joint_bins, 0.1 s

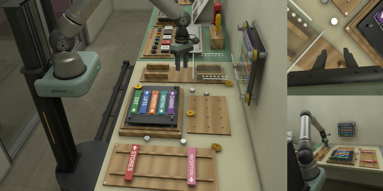R joints -24 39 -18 96 1 47 50, 577 67 90, 0 -18 -98, -65 -75 14, 43. Torso joints 538. Base. Camera 606 -1113 786, -15 79 -59, 99 14 -7

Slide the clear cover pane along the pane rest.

133 134 134 115 129 134 116 99 128 128 128 128
